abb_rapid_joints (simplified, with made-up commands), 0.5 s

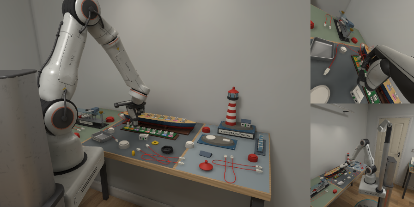R joints 35 17 131 -78 -43 50, 545 -155 70, 20 -1 -98, 89 42 18, 0, tips 25 51 153, 26 80 157, 9 64 89, -14 61 79, -31 59 72. Torso joints 554. Base. Camera -574 -410 534, 95 11 -29, 11 -99 -2
MoveAbsJ [35.2,17.3,130.5,-78.0,-42.9,49.6], v10, fine, tool0;
g_MoveTo 0.0;
Set_thumb [24.8,51.1,153.5];
Set_index [25.9,79.6,156.7];
Set_middle [9.4,63.9,88.7];
Set_ring [-14.1,61.2,79.3];
Set_little [-31.2,59.3,71.7];
Set_torso [554.3];
Set_base [0.0,0.0,0.0];

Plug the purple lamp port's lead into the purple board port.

MoveAbsJ [35.9,25.4,105.6,-95.7,-58.8,89.9], v300, fine, tool0;
Set_thumb [25.4,55.0,152.0];
Set_index [26.9,74.6,154.3];
Set_middle [9.4,63.9,88.6];
Set_ring [-14.5,60.9,79.4];
Set_little [-30.5,59.0,72.2];
Set_base [0.0,-0.1,0.0];
